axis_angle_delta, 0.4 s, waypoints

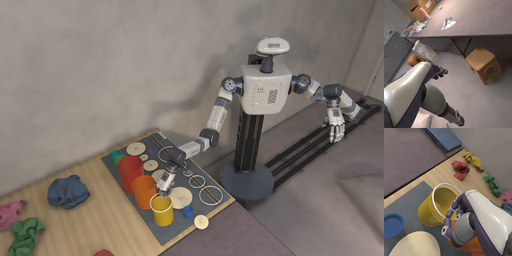R 639 -603 143, -2 3 -100, 71 -70 -3, 0, tips 17 38 107, 19 52 108, 6 45 63, -10 42 57, -22 41 52. L 440 250 342, 0 0 -100, -100 0 0, 96, tips 15 12 123, 21 -106 124, 4 -106 125, -13 -107 122, -28 -104 102. Base. Camera 1499 -494 1253, -78 2 -62, 4 100 -2

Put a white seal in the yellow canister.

right position: 0.2 0.0 -0.6; rotation: 0.28 0.55 -0.79 0.2; gripper: 0.1; thumb: 0.1 0.5 -0.3; index: 0.1 -0.4 -0.3; middle: 0.0 0.0 0.1; ring: 0.0 0.0 0.1; little: 0.0 0.0 0.0
left position: 0.0 -0.1 0.0
base: 0.0 0.0 0.0
